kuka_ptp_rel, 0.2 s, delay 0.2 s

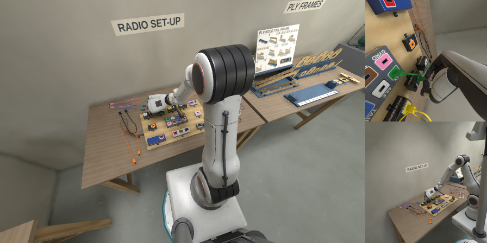R joints -3 18 124 -74 -45 4, 630 174 62, 67 7 -74, -10 99 0, 0, tips 23 52 155, 26 79 156, 9 62 98, -14 57 88, -30 56 79. Torso joints 508. Base. Camera 11 139 715, 57 -14 -81, -25 -97 0

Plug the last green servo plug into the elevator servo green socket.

PTP_REL {A1 0.06, A2 -0.97, A3 -0.12, A4 -1.38, A5 0.04, A6 1.70}
SET_middle({middle_x 0.0, middle_y 0.0, middle_z -1.4})
SET_ring({ring_x 0.1, ring_y -0.1, ring_z -1.4})
SET_little({little_x 0.1, little_y 0.1, little_z -1.2})
